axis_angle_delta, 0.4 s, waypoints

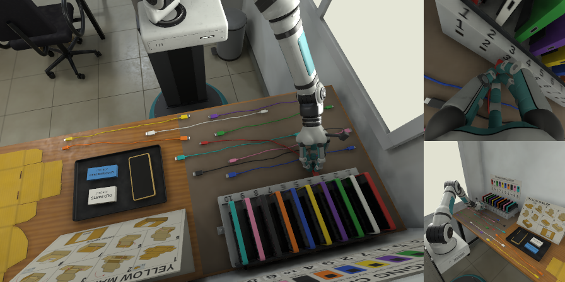R 702 407 852, 79 -2 -61, -21 -95 -24, 5, tips 0 -6 150, 18 -6 147, 10 14 149, -1 9 151, -9 1 151. Base. Camera 843 25 1599, -38 6 -92, 20 98 -2

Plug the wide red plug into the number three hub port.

position: 0.6 0.0 0.5; rotation: 0.00 -0.63 -0.78 0.6; gripper: 0.0; thumb: 0.0 0.6 -0.3; index: -0.6 0.2 0.0; middle: -0.3 -0.4 -0.2; ring: -0.1 -0.6 -0.1; little: 0.7 -0.2 -0.2
